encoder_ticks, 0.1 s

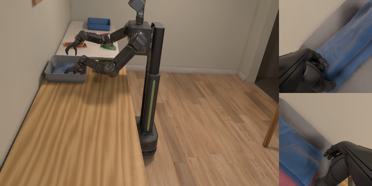R joints 48 26 -45 93 25 -81 41, 617 -131 142, 4 0 -100, 100 1 4, 59, tips 13 3 104, 18 75 106, 4 75 105, -11 76 102, -24 77 91. L joints 41 27 -60 88 9 -63 59, 605 108 28, 17 0 -98, -98 -1 -17, 37, tips 13 -14 105, 17 -64 105, 3 -64 105, -11 -65 102, -23 -67 92. Torso joints 745. Base. Camera 335 2164 964, -14 -88 -46, -99 11 10
2598,2345,1533,3110,2335,1127,2520,59,13,3,104,18,75,106,4,75,105,-11,76,102,-24,77,91,2517,2353,1370,3052,2148,1336,2724,37,13,-14,105,17,-64,105,3,-64,105,-11,-65,102,-23,-67,92,745,0,0,2048

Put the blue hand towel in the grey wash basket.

2598,2345,1533,3110,2335,1127,2520,60,13,4,104,18,75,106,4,75,105,-10,76,102,-23,78,91,2516,2352,1370,3051,2142,1338,2726,36,13,-17,105,17,-62,105,3,-64,105,-11,-62,102,-23,-64,92,745,0,0,2048
